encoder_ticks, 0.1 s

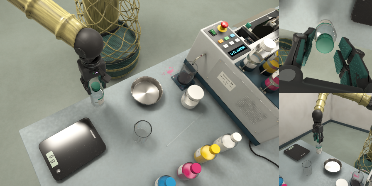R joints 127 60 40 100 -75 -71 -147, 724 -465 159, 0 0 -100, -5 -100 0, 50. Torso joints 586. Camera 1110 -607 848, -34 35 -87, 54 83 12
3491,2735,2506,3190,1194,1240,371,50,586

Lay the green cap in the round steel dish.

3490,2735,2505,3191,1193,1242,371,50,586
